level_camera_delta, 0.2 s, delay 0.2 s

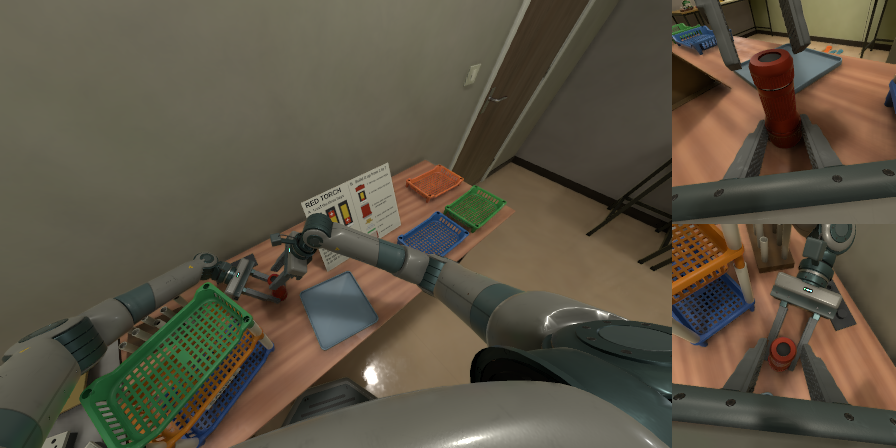R -193 646 342, -57 82 -6, -11 0 99, 52. L -200 756 342, 87 47 -13, -15 0 -99, 48. Base. Camera 776, 0 75 66, 100 0 0

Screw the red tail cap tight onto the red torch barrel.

R528465503514479496500 L500500500500500500490 B500500500
